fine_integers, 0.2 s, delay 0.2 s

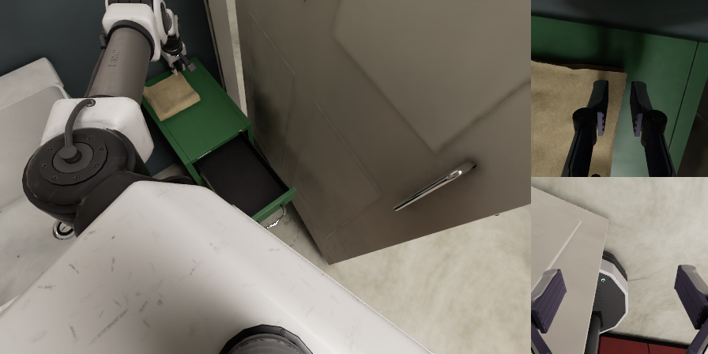R 563 -247 763, 0 0 -100, 0 -100 0, 96. L 510 750 664, 7 25 -96, 98 -19 2, 21. Camera 102 37 1421, 30 23 -93, 60 -80 0
56324,-24741,76348,31393,2,-26,9600,51003,74999,66410,-22881,-18917,-3218,2070

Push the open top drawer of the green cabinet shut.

56365,-24745,76298,31406,4,-15,9600,53181,68403,66829,-18907,-21535,-4078,5802
